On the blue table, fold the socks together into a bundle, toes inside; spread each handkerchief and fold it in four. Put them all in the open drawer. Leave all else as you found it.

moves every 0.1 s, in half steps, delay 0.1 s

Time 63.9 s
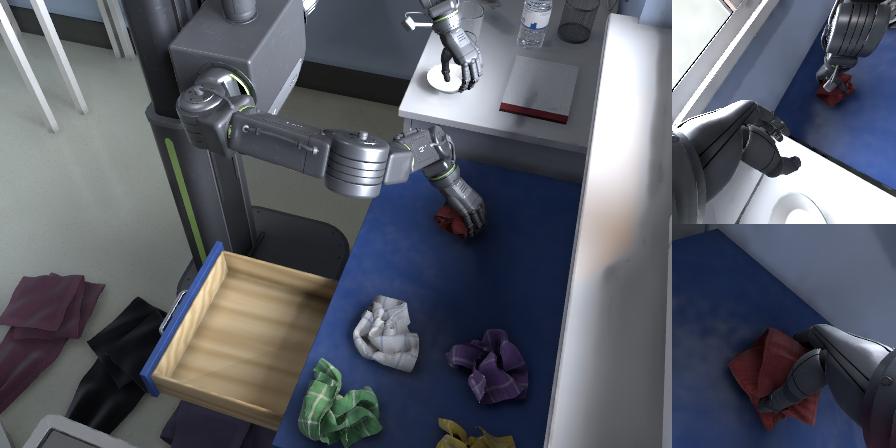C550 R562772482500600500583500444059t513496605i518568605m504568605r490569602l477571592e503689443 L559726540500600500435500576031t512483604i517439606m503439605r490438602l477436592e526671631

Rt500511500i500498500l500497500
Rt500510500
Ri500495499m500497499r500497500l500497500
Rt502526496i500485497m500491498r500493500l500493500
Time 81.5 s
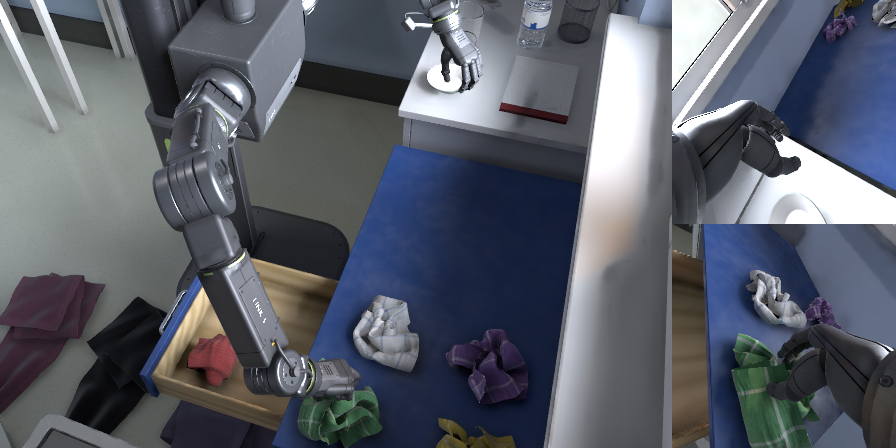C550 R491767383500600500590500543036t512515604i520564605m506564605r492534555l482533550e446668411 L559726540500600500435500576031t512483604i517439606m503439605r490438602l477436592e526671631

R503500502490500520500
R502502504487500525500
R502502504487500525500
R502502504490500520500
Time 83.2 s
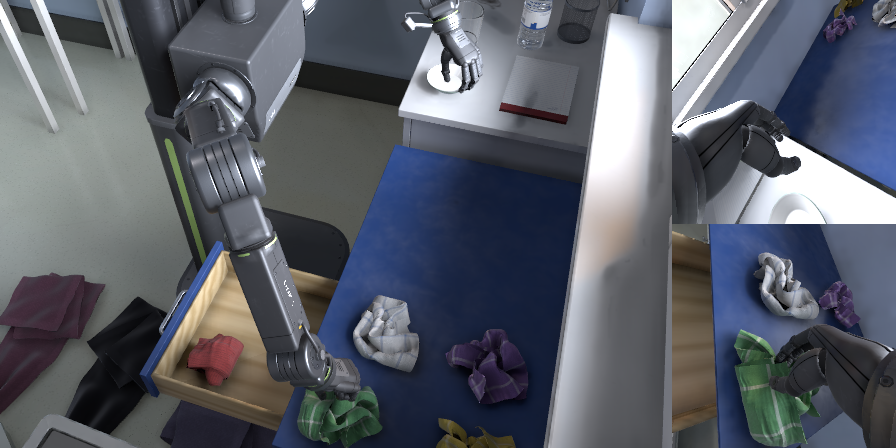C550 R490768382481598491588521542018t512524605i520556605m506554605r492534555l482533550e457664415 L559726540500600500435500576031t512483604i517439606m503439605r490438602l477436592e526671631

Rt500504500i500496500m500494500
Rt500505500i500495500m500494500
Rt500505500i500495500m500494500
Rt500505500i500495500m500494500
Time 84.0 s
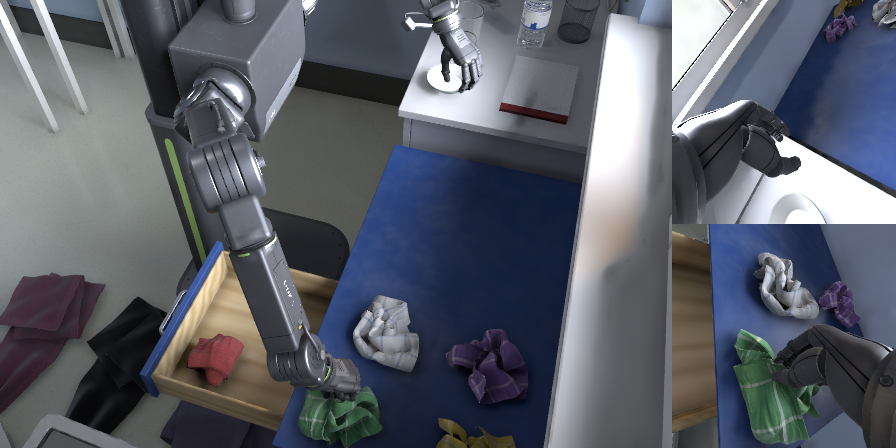C550 R490768382481598491588521542000t513532605i520546606m506542607r492534555l482533550e457664415 L559726540500600500435500576031t512483604i517439606m503439605r490438602l477436592e526671631

Rt500504499i500494499
Rt500514496i499495498m498491496
Rt503534485i495486494m496483490r500500498l500500498
Rt507549469i492479488m495476482l501500498
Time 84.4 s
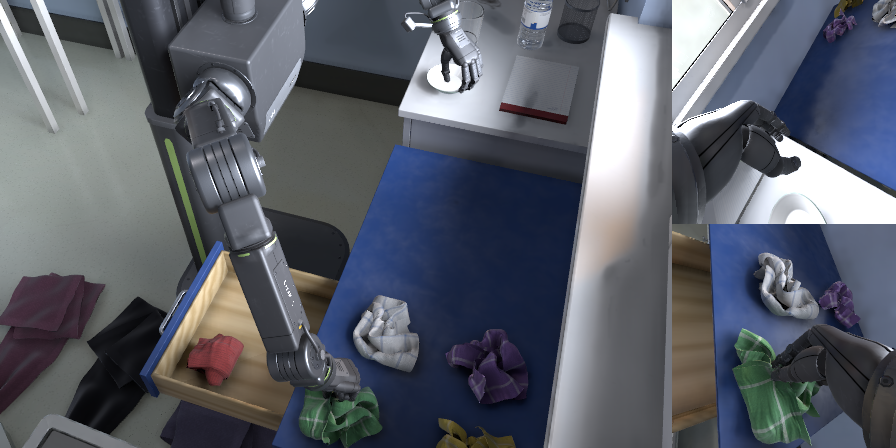C550 R490768382481598491588521542000t513532606i520541605m507542607r492534555l482533550e457663415 L559726540500600500435500576031t512483604i517439606m503439605r490438602l477436592e526671631

Rt509552463i491478487m495474480r500500497
Ri491480487l501500498
Ri491479487m495474480r500500498
Rr500500498l500500498
Rr500500498l500500498
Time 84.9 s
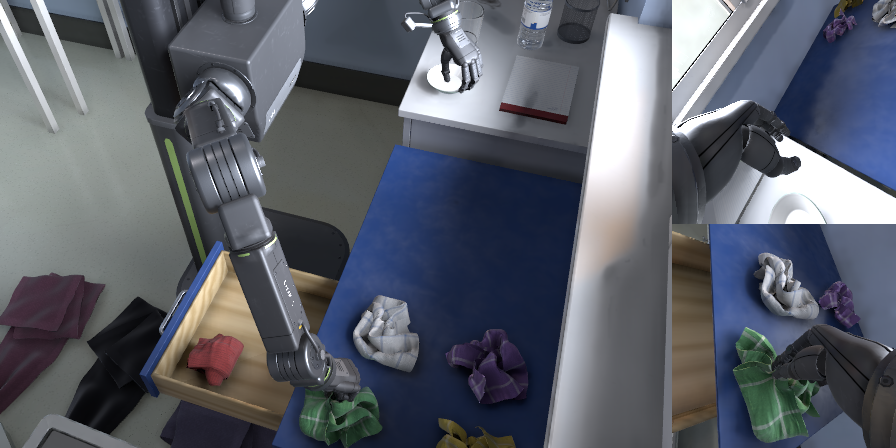C550 R490768382481598491588521542000t513535606i520540605m505541607r492534552l483533547e457663415 L559726540500600500435500576031t512483604i517439606m503439605r490438602l477436592e526671631

R499496502r500500498
R499486502502500497500r500500498l500501498
R497474501504500493500r500500498
R497456501507500485500r500501498
R497440501510500480500l500501499
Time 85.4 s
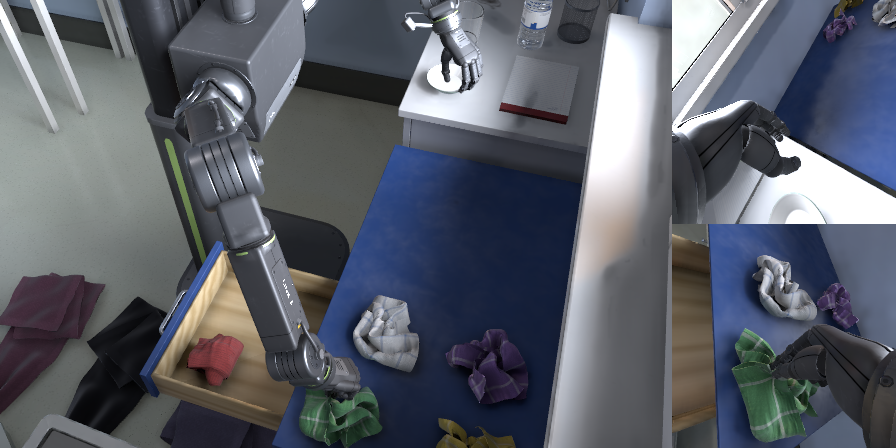C550 R490767382482598491588520542000t513536606i520540605m506541607r492533549l482533544e456663415 L559726540500600500435500576031t512483604i517439606m503439605r490438602l477436592e526671631

R500430500512500477500l500501499
R502426501513500475500r500501499
R504424500514500473500l500501499
R506424501512498472500
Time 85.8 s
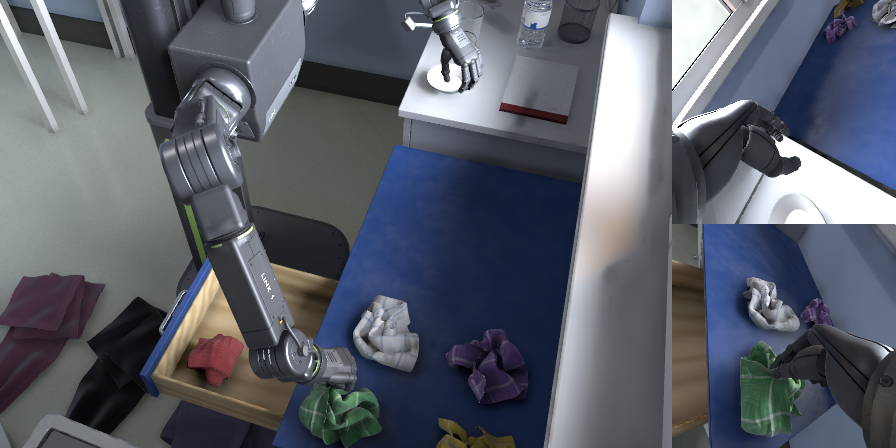C550 R491756382494600497590506543000t513536606i520540605m505541607r492534548l482535543e448659416 L559726540500600500435500576031t512483604i517439606m503439605r490438602l477436592e526671631

R511426502512498472500r499501499
R512428503514500473500
R512438503513500475500
R511452502510500480500
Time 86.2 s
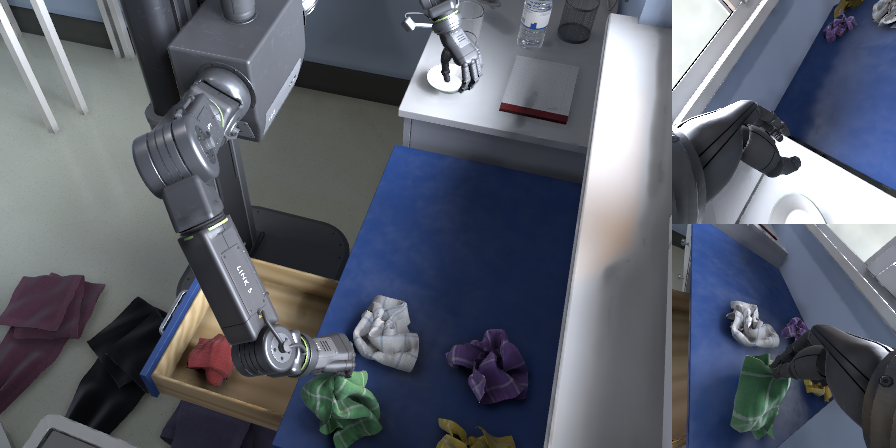C550 R493744383510599504589489543000t513536606i520540605m505541607r491536547l482535543e440656416 L559726540500600500435500576031t512483604i517439606m503439605r490438602l477436592e526671631

R506470501506500487500r500501500
R503484502
hold
hold
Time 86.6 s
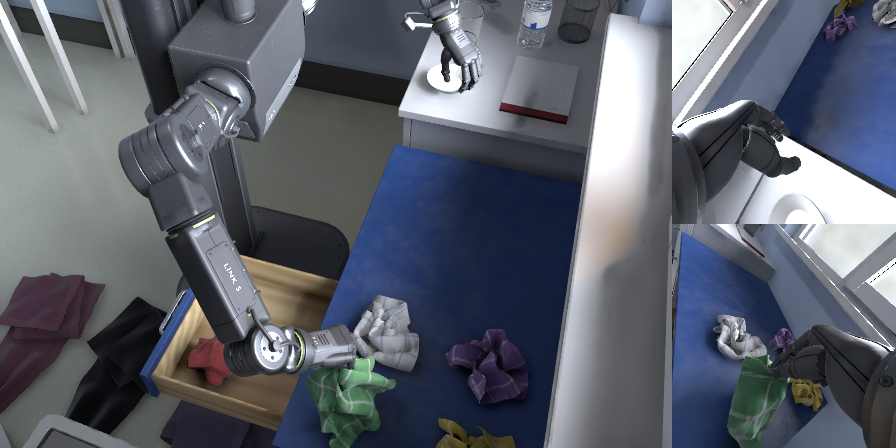C550 R495738383519598509588480543000t513536606i521540605m505541607r491536547l482535543e437656416 L559726540500600500435500576031t512483604i517439606m503439605r490438602l477436592e526671631

hold
hold
hold
R498498503
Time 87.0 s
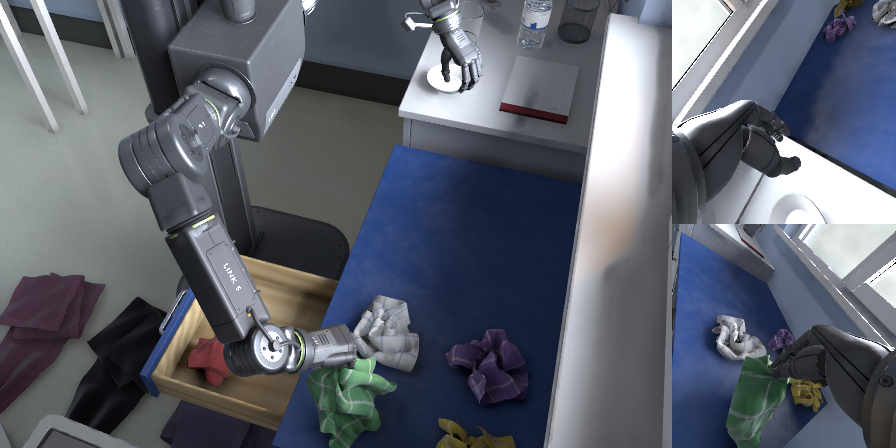C550 R495738383519598509588479543000t513536606i521540605m505541607r491536547l482535543e437656416 L559726540500600500435500576031t512483604i517439606m503439605r490438602l477436592e526671631

hold
hold
hold
R505480503504500493500
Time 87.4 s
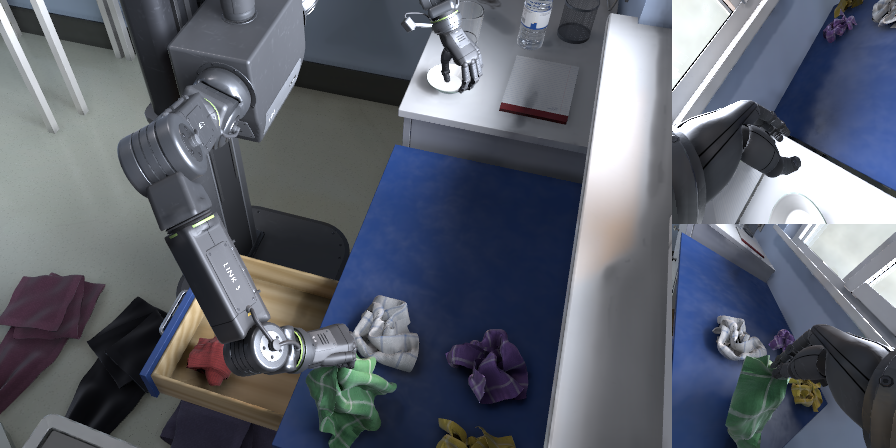C550 R495738383519598509588479543000t513536606i521540605m505541607r491536547l482535543e437656416 L559726540500600500435500576031t512483604i517439606m503439605r490438602l477436592e526671631

R514458504506500487500
R528428508511500479500
R540410515514500473500
R554400526516500470500
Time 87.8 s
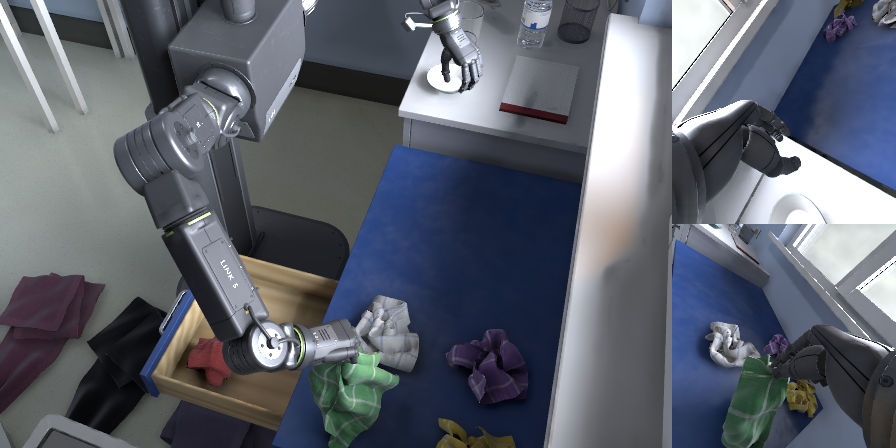C550 R497733383524596512587473542000t513536606i521540605m505540607r491536547l482535543e435655417 L559726540500600500435500576031t512483604i517439606m503439605r490438602l477436592e526671631

R564404537513500471500e494480513
R573414552510502476500e498474518
R577426566510504480500e504470521
R578438579508506484500
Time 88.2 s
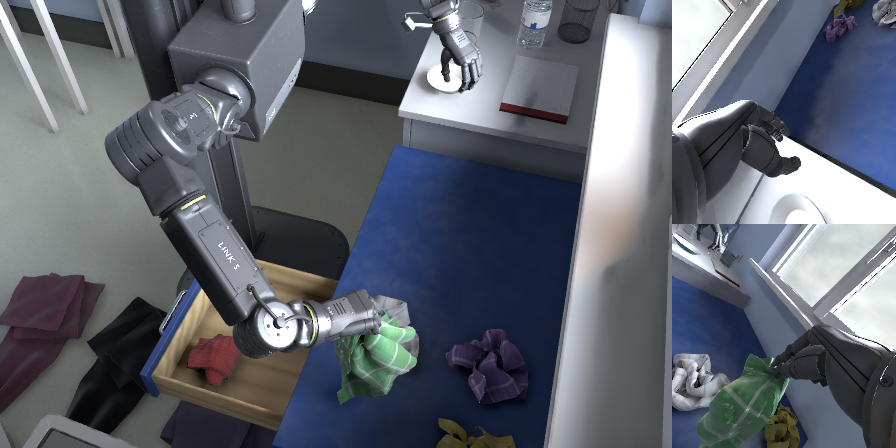C550 R508717388539590519581457539000t513536606i521540605m505540606r491536547l482535543e433652419 L559726540500600500435500576031t512483604i517439606m503439605r490438602l477436592e526671631

R578446588506506487500
R575456596505508489500e489484514
R575464600504508490500e488490509
R570474607502510492500e491494506
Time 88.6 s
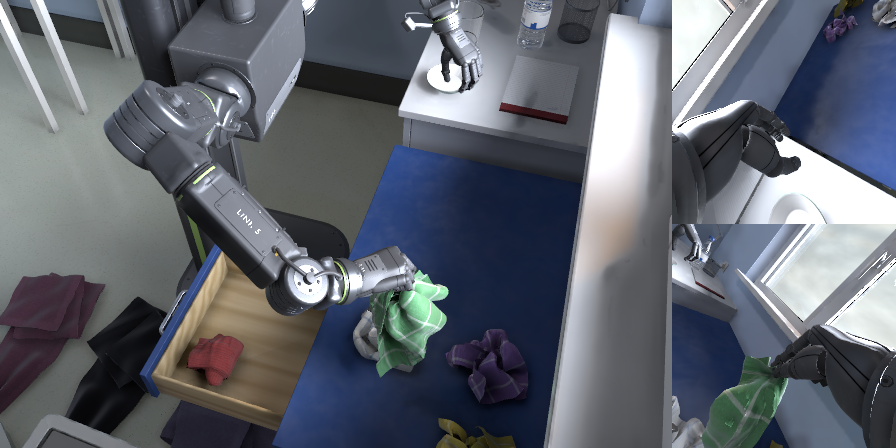C550 R521708402546586520579450535000t513536606i521540605m505540606r491536547l482535543e433647423 L559726540500600500435500576031t512483604i517439606m503439605r490438602l477436592e526671631

R568482610502510497500e500494504
R564490614501510498500e506500499
R560494617501510498500e508508491
R559498618501512498500
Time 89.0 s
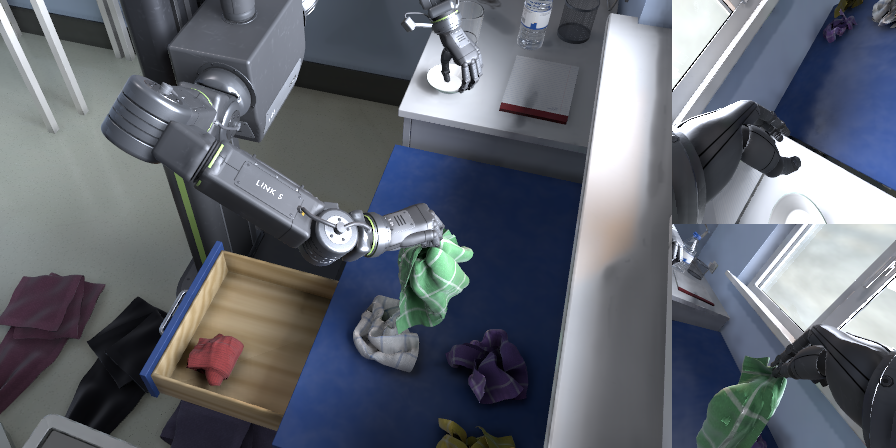C550 R533704419549585519580447529000t513536605i521540605m505540606r491536547l482535543e432646424 L559726540500600500435500576031t512483604i517439606m503439605r490438602l477436592e526671631

R557500622501512498500
R554502622500512500500
R548502624500512500500e535624428
R544498619500514500500e557620439
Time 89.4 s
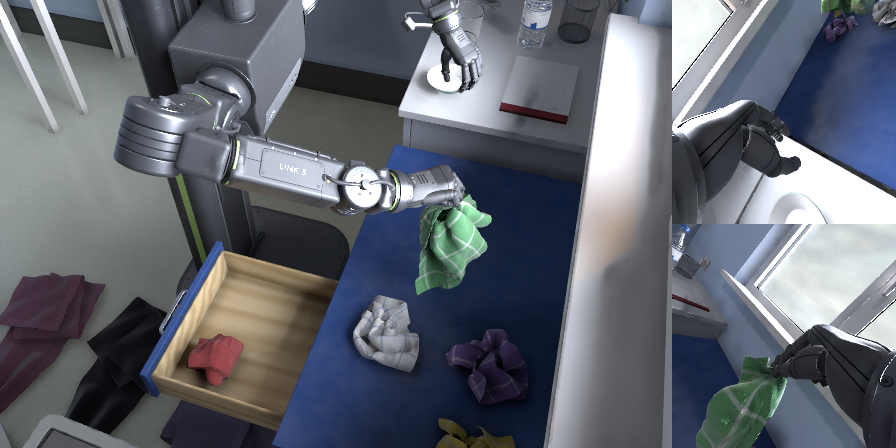C550 R544704439551585516581447524000t514536605i521541605m505540606r491536547l482535543e435652419 L559726540500600500435500576031t512483604i517439606m503439605r490438602l477436592e526671631

R542492611499516497500e576586465
R535490592500514496500
R528492573500512496500
R516496547502506497500
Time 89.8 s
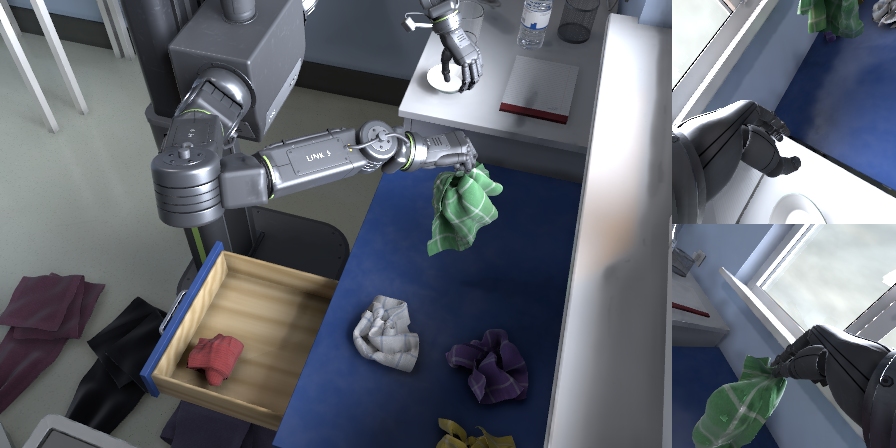C550 R551705457551585511583448518000t514536605i521541605m505540606r491536547l482535543e445666412 L559726540500600500435500576031t512483604i517439606m503439605r490438602l477436592e526671631

hold
hold
hold
hold
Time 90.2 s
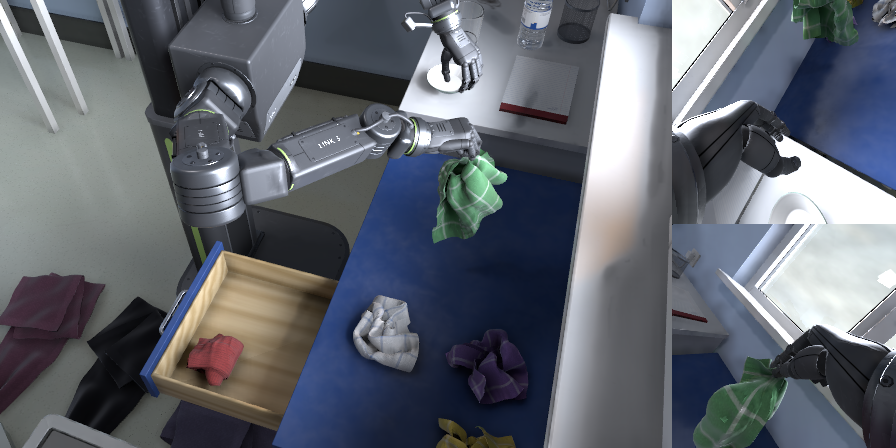C550 R553704463552585510583447516000t514536605i521541605m505540606r491536547l482535543e450667412 L559726540500600500435500576031t512483604i517439606m503439605r490438602l477436592e526671631

hold
hold
hold
R497500498
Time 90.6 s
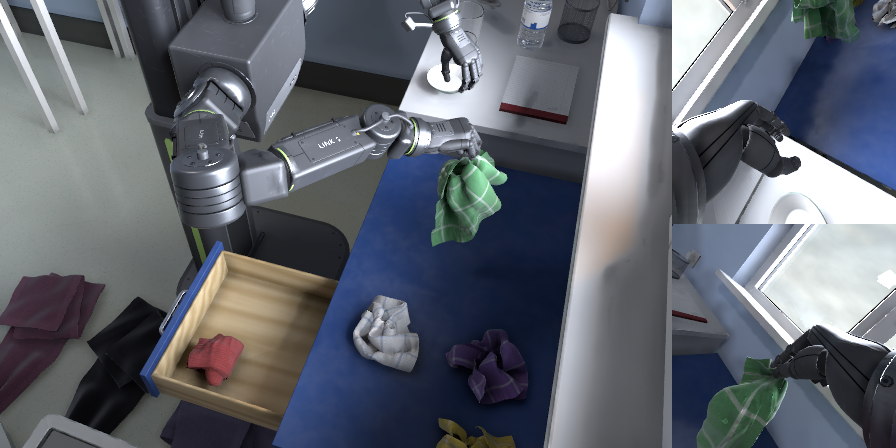C550 R553704463552585511583447516000t514536605i521541605m505540606r491536547l482535543e450667412 L559726540500600500435500576031t512483604i517439606m503439605r490438602l477436592e526671631

hold
hold
hold
hold
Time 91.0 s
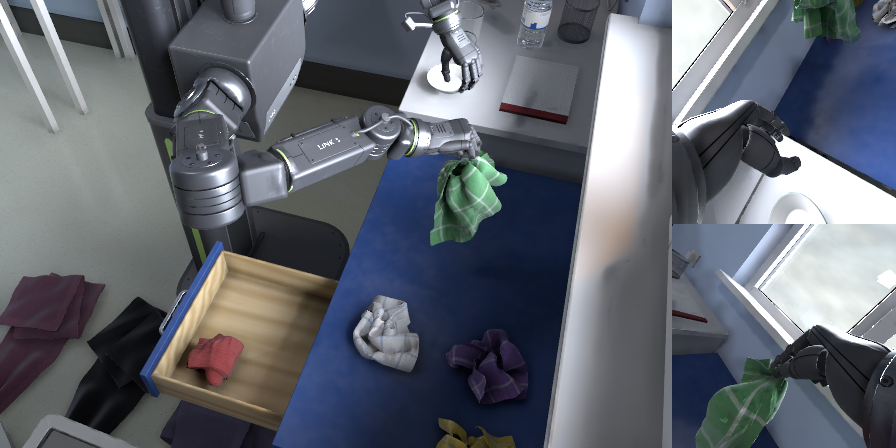C550 R553704463552585511583447516000t514536605i521541605m505540606r491536547l482535543e450667412 L559726540500600500435500576031t512483604i517439606m503439605r490438602l477436592e526671631

hold
hold
hold
hold
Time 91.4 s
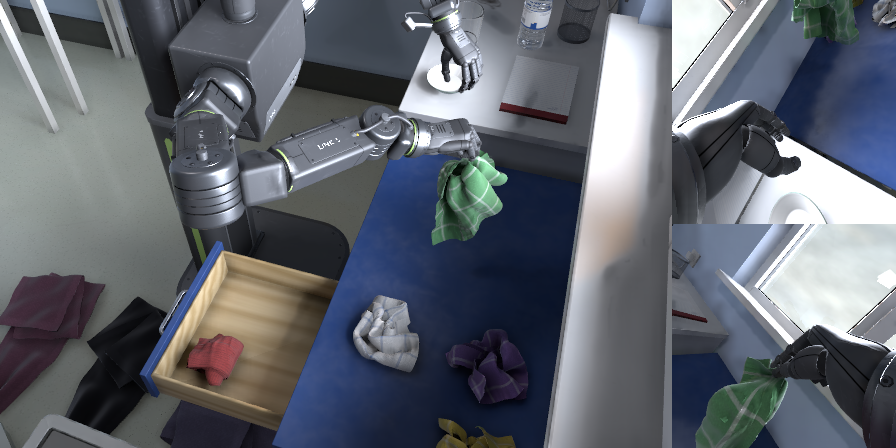C550 R553704463552585510583447516000t514536605i521541605m505540606r491536547l482535543e450667412 L559726540500600500435500576031t512483604i517439606m503439605r490438602l477436592e526671631

hold
Li500499500
Lt500505501i501494501m500497500r500503499l500501500
Lt500515501i502484501m501488501r500514492l502510498
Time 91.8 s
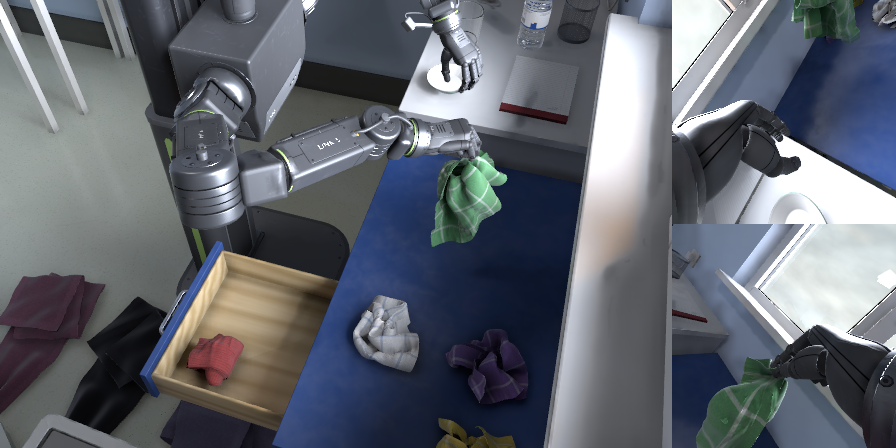C550 R553704463552585510583447516000t514536605i521541605m505540606r491536547l482535543e450667412 L559726540500600500435500576031t512483604i517438606m503439605r490438602l477436592e526671631

Lt500523500i502478500m501479501r501526476l505524488
Lt500523498i502479498m502476500r502525462l506530470
Lm501482499r502514465l503520464
Lr501504479l501508473
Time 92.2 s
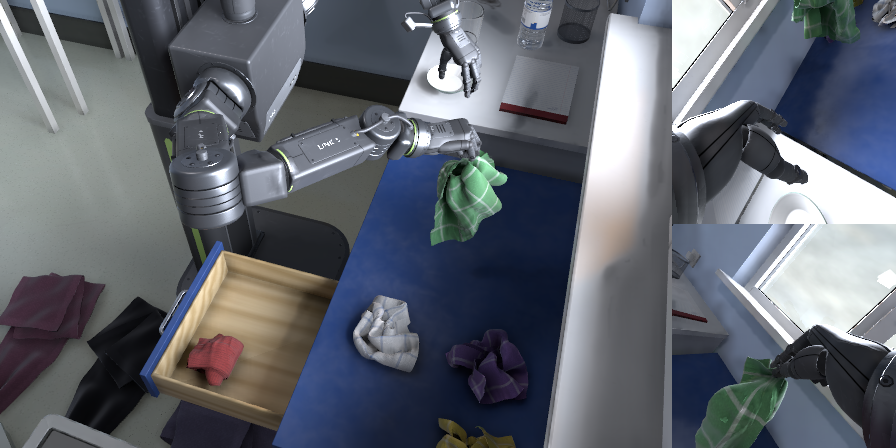C550 R553704463552585510583447516000t514536605i521541605m505540606r491536547l482535543e450667412 L559726540500600500435500576072t512503605i519416606m504420607r491463579l481460580e526671631

Ll500500486
Lr500500496l500500494
Lt500497501i500501500m500501500r500499497
L497502493497502498500t500488502i500507501m500507500
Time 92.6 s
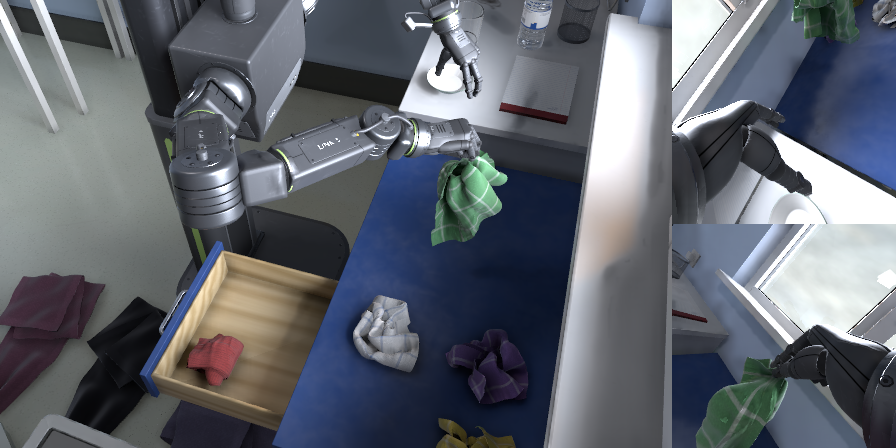C550 R553704463552585510583447516000t514536605i521541605m505540606r491536547l482535543e450667412 L559726540500600500435500576081t512510603i520411605m505410605r492467558l482467552e526671631

L496504483493504496500t500484501i500512501m500512500
L494510468487506490500i500513501m500511500
L492514455481510486500t500490500i500511500m500511500
L490518447477512484500i500510500m500512500
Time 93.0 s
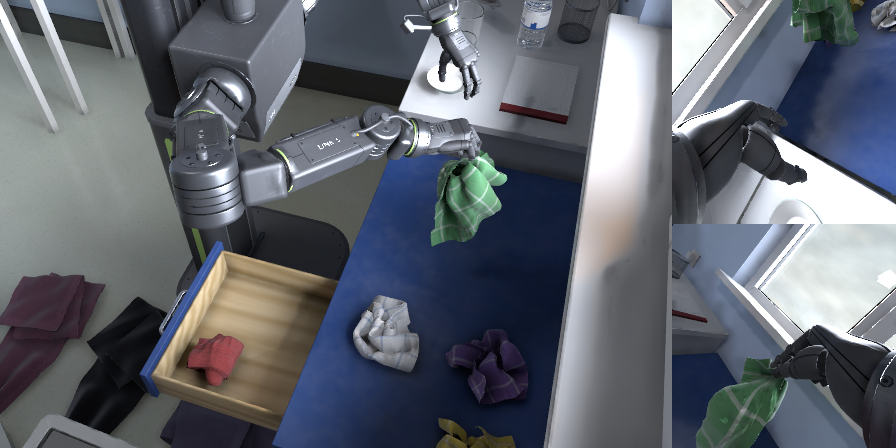C550 R553704463552585510583447516000t514536605i521541605m505540606r491536547l482535543e450667412 L559727538502600497436504577062t512496605i520423606m505420605r492466556l482467550e527672630

L487520445474512484500t500493500i500509500m500512500
L488520443473512483500t501487499i500501500m500502500r500500499
L488520443473514483500t500501500i500499500
L488520443473514483500t501500500i500502500m500501500
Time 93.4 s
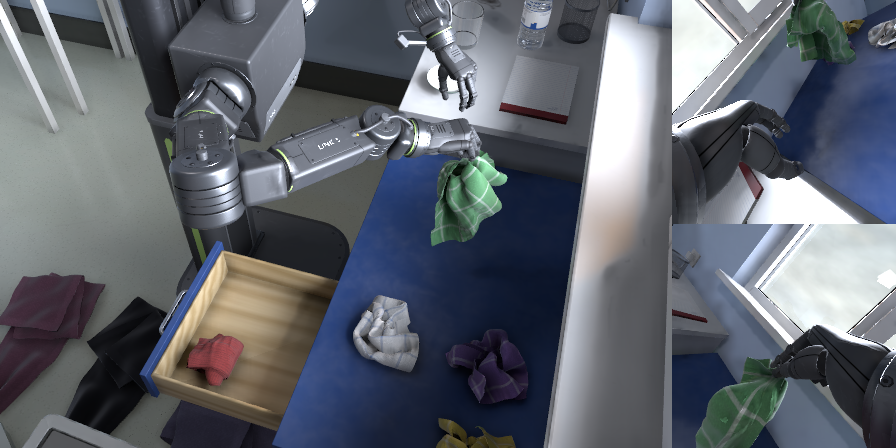C550 R553704463552585510583447516000t514536605i521541605m505540606r491536547l482535543e450667412 L558730529510598483442520579042t512487605i520433606m505432606r492466556l482467550e530676628

L488520443474514482500t501486497i499512498m500512497r500500499l500500499
L488520443474512482500t500499500i500503500m500503500r500500501l501500500
L489520442474512482500m500501500r500500501
L489520442473512483500l500500501e525566475
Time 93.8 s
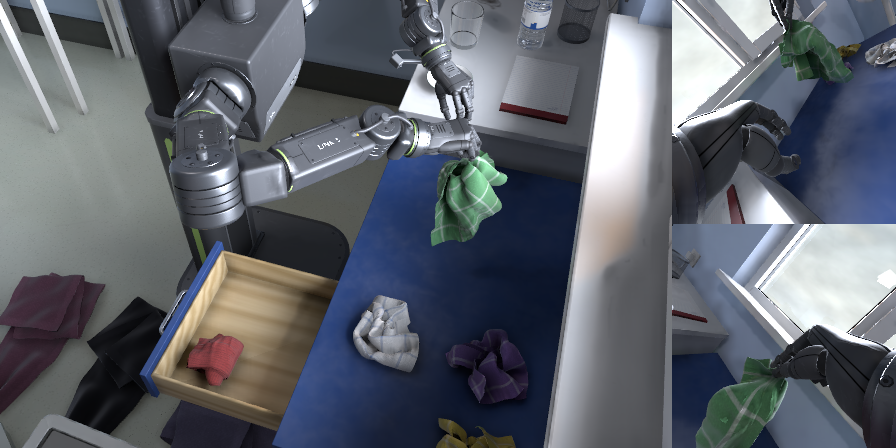C550 R553704463552585510583447516000t514536605i521541605m505540606r491536547l482535543e450667412 L557734519518593468451536579027t513479603i519439605m505438604r492466555l482467549e535684624

Re502498501 L490522444473512483500i500498500e521570473
L490518452476512485500t500502500
L491516461481510488500
L494508475486506492500
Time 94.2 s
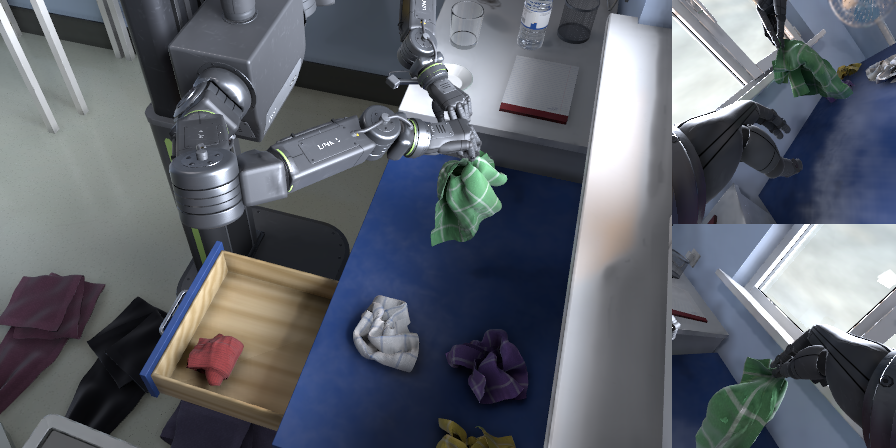C550 R553704463552585510583447516000t514536605i521541605m505540606r491536547l482535543e450667412 L555737509523586454460552576039t513486605i520435606m505435605r492466556l482467550e538694620

hold
L498500496
hold
hold
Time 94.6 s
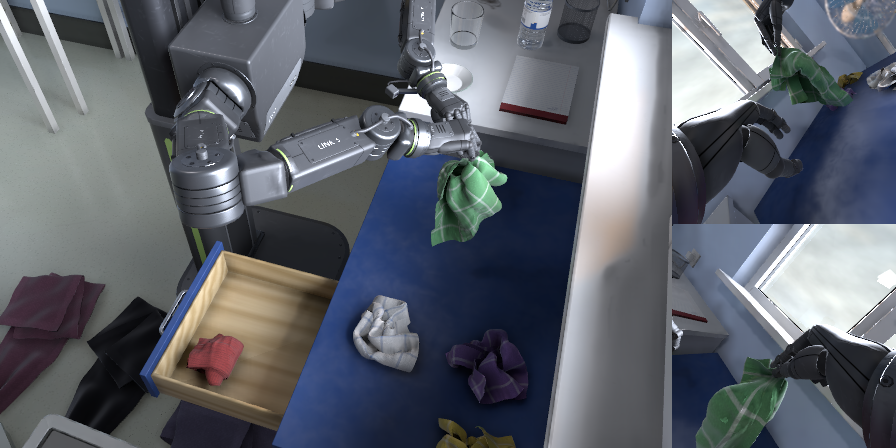C550 R553704463552585510583447516000t514536605i521541605m505540606r491536547l482535543e450667412 L555738505525582448464557574039t513487605i520435606m505435605r492466556l482467550e539700619

hold
hold
hold
L501500503
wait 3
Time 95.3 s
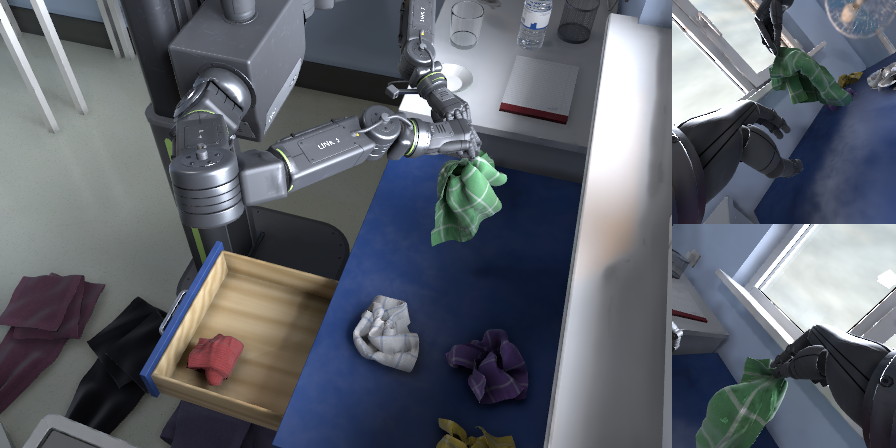C550 R553704463552585511583447516000t514536605i521541605m505540606r491536547l482535543e450667412 L555738505525582448464557574039t513487605i520435606m505435605r492466556l482467550e539700619

R493500512499500502500 L499496506503500499500
R489504526499500506500 L497494512
R481510542496500510500 L497492524504498500500
R477516556496500514500 L496490530505498503500
R474520561497500517500 L494488536507498504500
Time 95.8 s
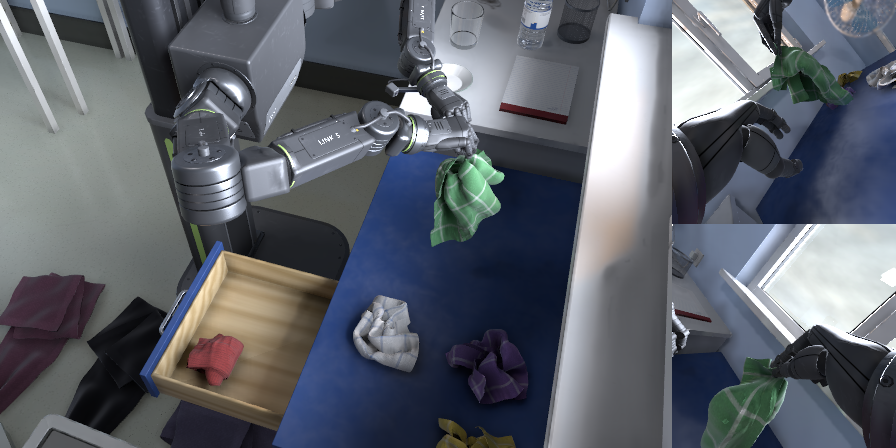C550 R552705466550586510585449516000t514536605i521541605m505540606r491536547l482535543e451665413 L555738507525583450464556574039t513487605i520435606m505435605r492466556l482467550e538699620

R475526564497500517500 L496488537507498504500
R476530562496500518500 L495488539507496504500
R478538559496500518500 L495488539507496504500
R482546552496500518500e551488524 L495488539509496505500
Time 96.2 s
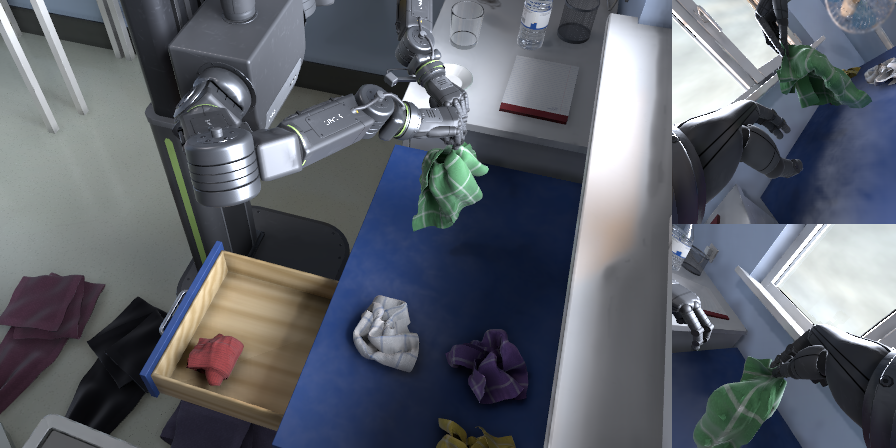C550 R548709476542591508589458517000t514536605i521541605m505540606r491536547l482535543e457661417 L555736513524585453462553576039t513487605i520435606m505435605r492466556l482467550e535695625

R485554543496500518500 L493488538510496504500
R494560522497500517500 L494490532511494505500
R502564504498500515500 L493492526510494504500
R511564486498500511500 L495494520509494505500
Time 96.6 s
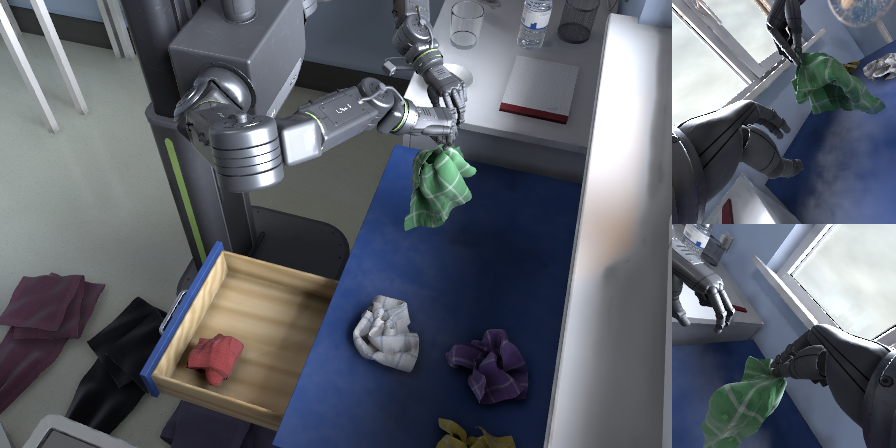C550 R546718483532595506593468518000t514537605i521541605m505540606r491536547l482535543e465659420 L554735519523588458458548577039t513487605i520435606m505435605r492466556l482467550e532691629

R517562476499500509500 L496494514507496504500
R522560469 L496494510505496503500
R524560465500500504500 L498496508505496503500
R525558464
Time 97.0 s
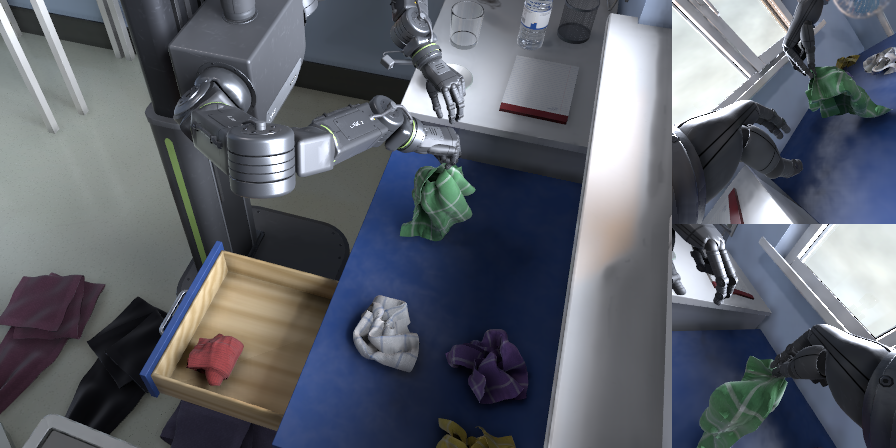C550 R548728480526596505595473518000t514537605i521541605m505540606r491536547l482535543e469663420 L553734522522590462455544578039t513487605i520435606m505435605r492466556l482467550e531689631

R525556464 L497498501503500502500
R524556461 L498498499503500502500
R525554459498502499500 L498498496504500500500
R526552457 L498500496504500500500e507484488
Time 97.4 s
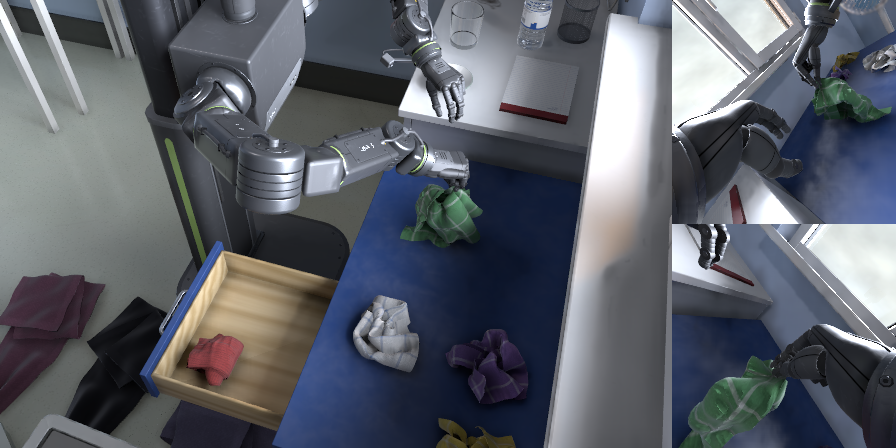C550 R552738474525597505595474518000t514537605i521541605m505540606r491536547l482535543e472670419 L553734523521591464454542578039t513487605i520435606m505435605r492466556l482467550e531688631

R526552457e514526499 L498500496503500502500e507484488
R526552457500502500500e515522502 L498500496503500502500e507486488
R523552458e519516507 L496500495505500503500e508490486
R523552458500502500500e525508513 L496502495
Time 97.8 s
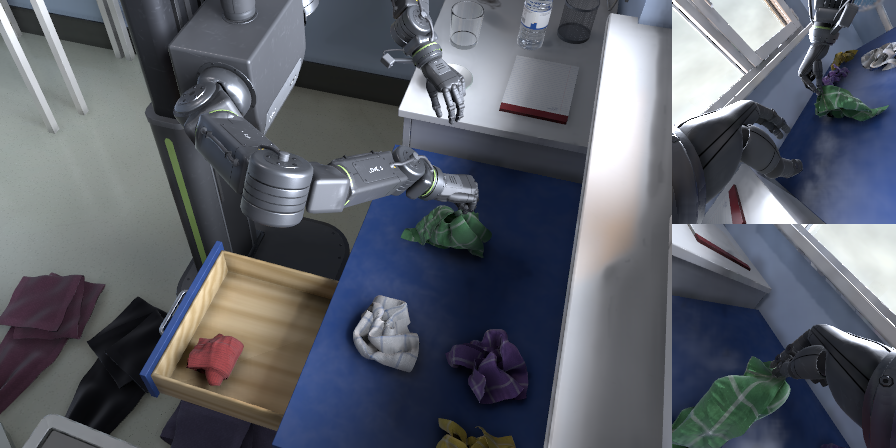C550 R557747467525597504595474517000t514537605i521541605m505540606r491536547l482535543e474675418 L553734522520592466453539579039t513487605i520435606m505435605r492466556l482467550e532685629

R523552458499502502500e531500519 L495502492505500503500
R524554461498504508500e540496527 L495504490
R523552463497504512500e544494532 L494506487505500503500
R520544468497502512500e541492532 L496506488
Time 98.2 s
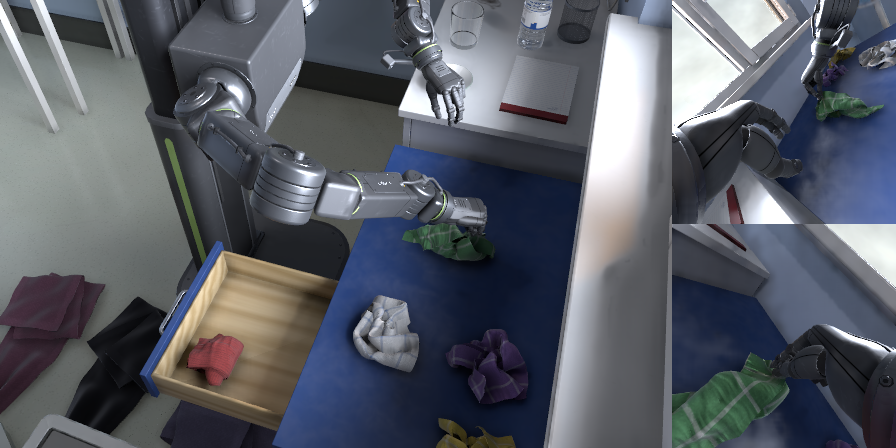C550 R561756460524597504596476516000t514537605i521541605m505540606r491536547l482535543e478675420 L553734521519593469453537580039t513487605i520435606m505435605r492466556l482467550e533684627

R513532475498502511500 L496506491503500502500
R505518484
hold
hold
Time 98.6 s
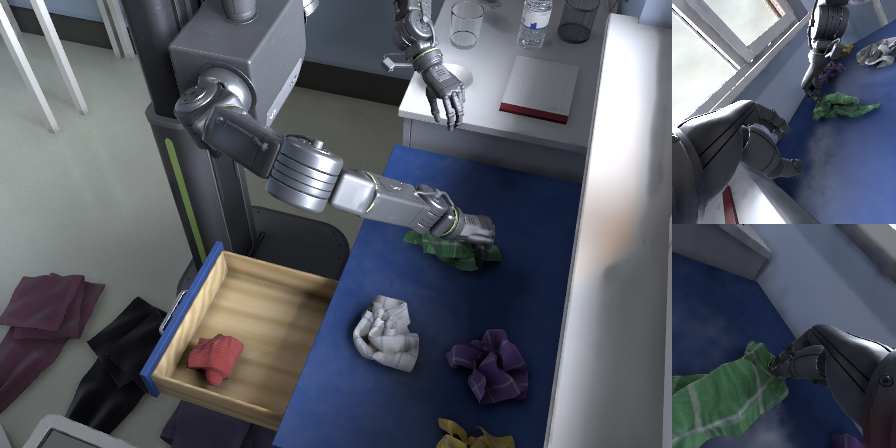C550 R564763456518598503597482515000t514537605i521541605m505540606r491536547l482535543e483674424 L552736520518594471452534581039t513487605i520435606m505435605r492466556l482467550e535684625

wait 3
Rt507547465m496477482
Rt504535479i494486493m498487489r500499501l500500501
Rt500510494i498505499m500507498r500499503l501499503
Rt498481500i500518501m500520500r500498507l501497505
Rt498475499i499522500m500522499l501498506
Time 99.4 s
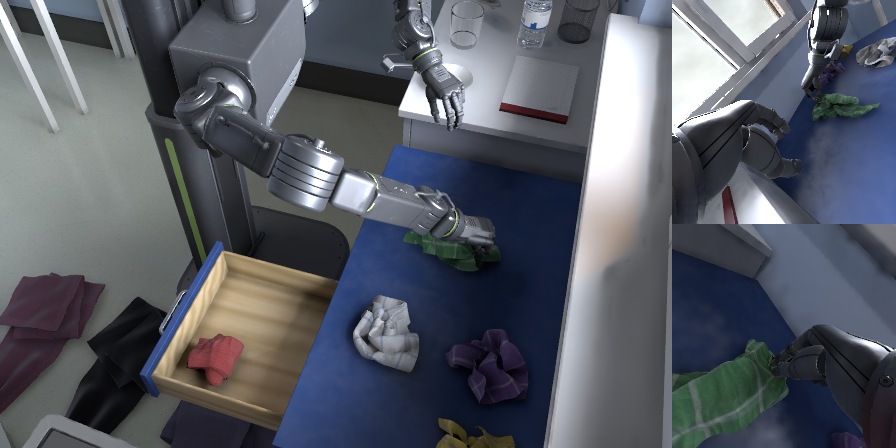C550 R564763455517598503597482515000t515539605i522543606m505542605r491536548l482535544e483674425 L552736520518594471452534581039t513487605i520435606m505435605r492466556l482467550e535684625

Rt497470499i498519498m500522500l500499504
Rt499486500i499508499m500510500r500499502
Rt500497500m500502500r500500501l500500501
Ri500498501r500500501
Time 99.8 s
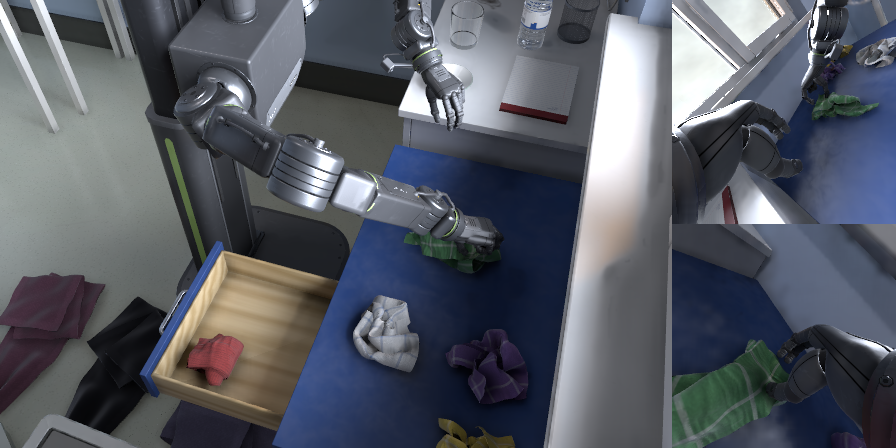C550 R564763455517598503597483515040t513513604i520565605m505566605r491534554l482533549e483674425 L552736520518594471452534581039t513487605i520435606m505435605r492466556l482467550e535684625

Ri500498500m500498500r500500501
Ri500499500
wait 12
R499480502
R496458502499500497500
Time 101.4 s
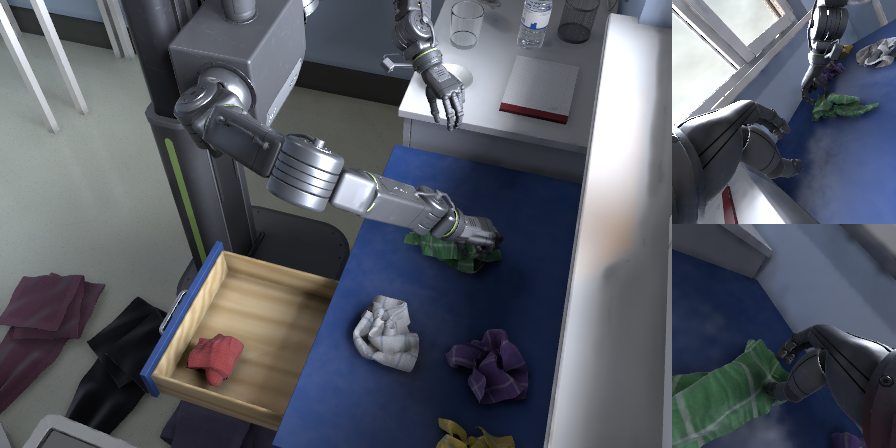C550 R564763455517598503597483515036t513515604i520563605m505564605r492534555l482533550e483674425 L552736520518594471452534581039t513487605i520435606m505435605r492466556l482467550e535684625

R492430502501500494500
R485408502502500489500
R475398494503498488500
R466398483503494483500
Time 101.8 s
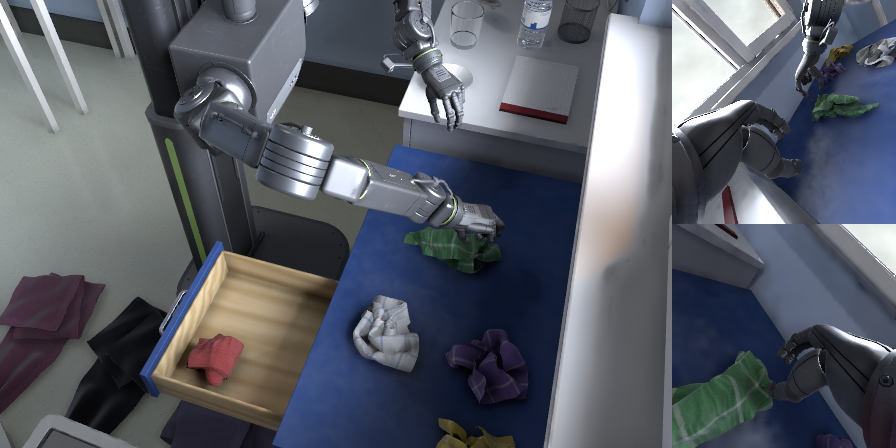C550 R563752455521598503597479515036t513515604i520563605m505564605r492534555l482533550e480668424 L552736520518594471452534581039t513487605i520435606m505435605r492466556l482467550e535684625

R455404470504492482500
R449412461504490479500
R452430463504490482500
R461448471503492483500
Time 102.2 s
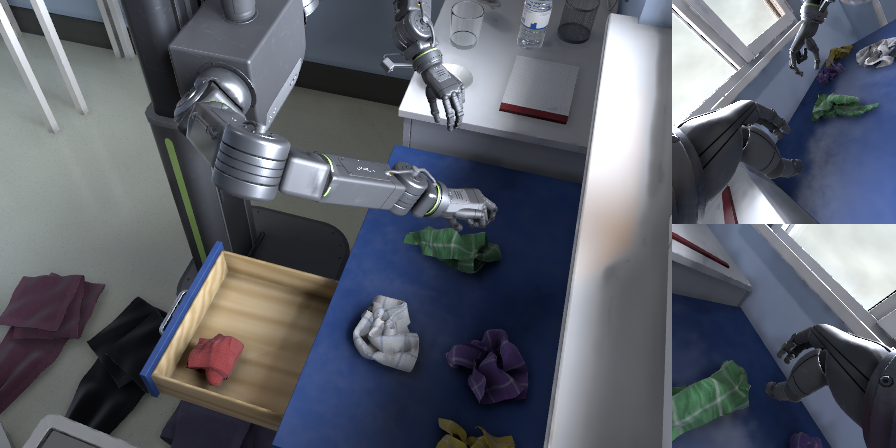C550 R556736451531595506593468518036t513515604i520563605m505564605r492534555l482533550e465662419 L552736520518594471452534581039t513487605i520435606m505435605r492466556l482467550e535684625

R476470483
hold
hold
hold
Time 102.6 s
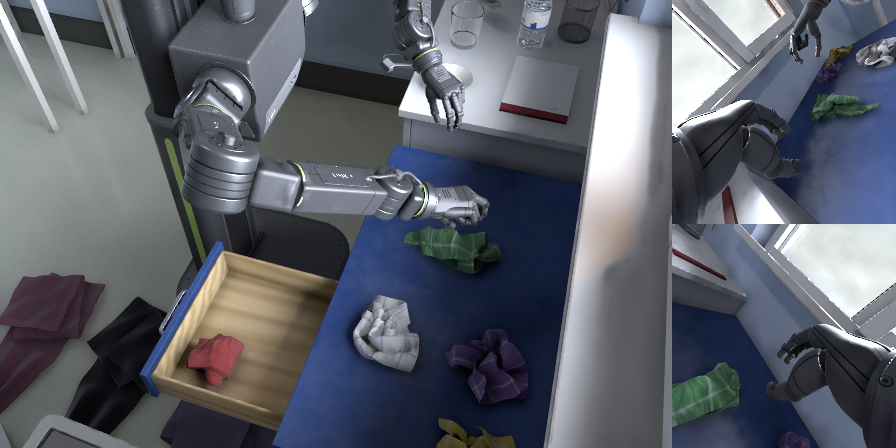C550 R553731448537593508590463520036t513515604i520563605m505564605r492534555l482533550e455663415 L552736519518594471452534581039t513487605i520435606m505435605r492466556l482467550e535684625

hold
R497498498
R496494488498502499500
R495486471495504497500
R490476447490510494500
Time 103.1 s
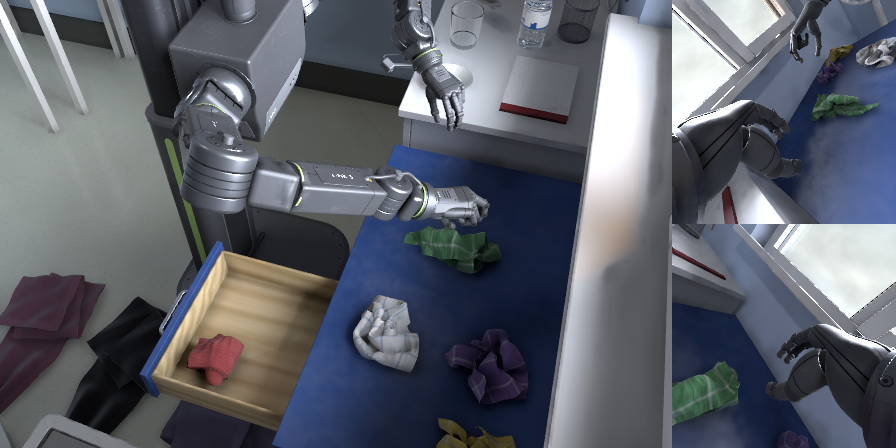C550 R552731447537593507591463520036t513515604i520563605m505564605r492534555l482533550e454663415 L552736519518594471452534581039t513487605i520435606m505435605r492466556l482467550e535684625

R482464423486514492500
R472456401483518490500e436492493
R464448384480520490500e421496491
R452446372480524487500e407506490
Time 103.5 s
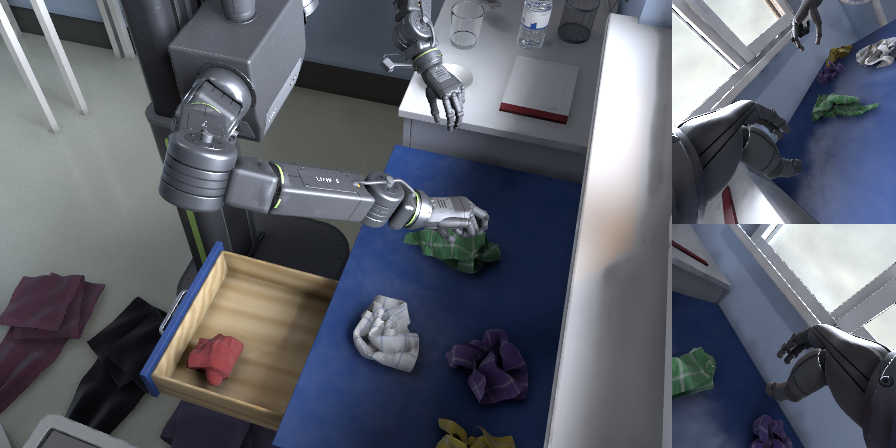C550 R550725434541591498590460516036t513515604i520563605m505564605r492534555l482533550e447661414 L552736519518594471452534581039t513487605i520435606m505435605r492466556l482467550e535684625

R443446368481526488500e402516491
R433452372483526490500e399528492
R430462382486522489500e402544491
R429478398489518491500e405558491
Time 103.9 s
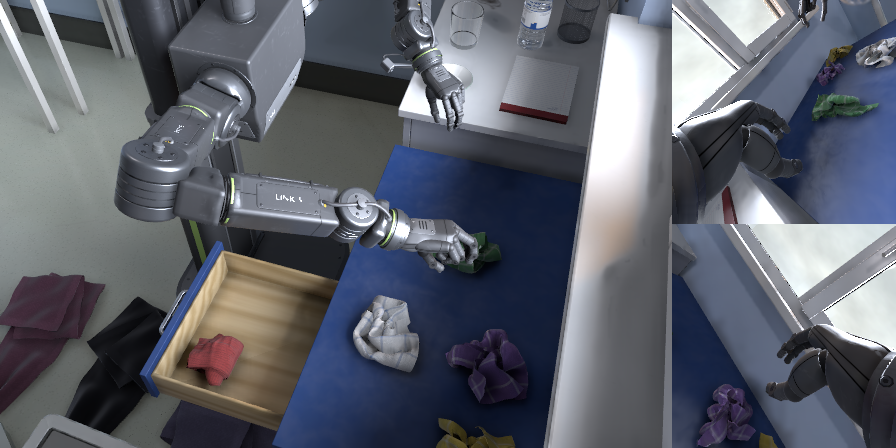C550 R541716412546587482589455508036t513515604i520563605m505564605r492534555l482533550e431663413 L552736519518594471452534581039t513487605i520435606m505435605r492466556l482467550e535684625

R435496418495514492500e417576489
R447518441503508495500e436584489
R463540465511504497500e456594487
R480558490516496501500e478596486
